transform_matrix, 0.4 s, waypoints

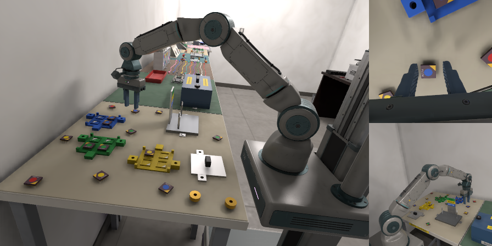R 660 -217 42, 0 0 -100, 94 -33 0, 38. Camera 402 645 393, 2 -90 -43, -99 -7 10
matrix: 0.334 0.943 0.002 0.660 0.943 -0.334 0.005 -0.217 0.005 0.001 -1.000 0.042; gripper: 0.038

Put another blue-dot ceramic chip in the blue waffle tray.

matrix: 0.394 0.919 0.002 0.648 0.919 -0.394 0.003 -0.234 0.003 0.001 -1.000 0.033
